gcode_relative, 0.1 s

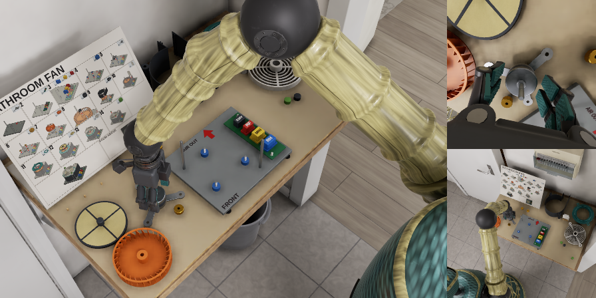R 730 -85 903, 1 1 -100, 27 -96 0, 70. Base. Camera 242 423 2008, 29 -52 -80, -87 -49 0

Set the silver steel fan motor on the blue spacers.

G91 G1 X0.2 Y0.1 Z-4.1
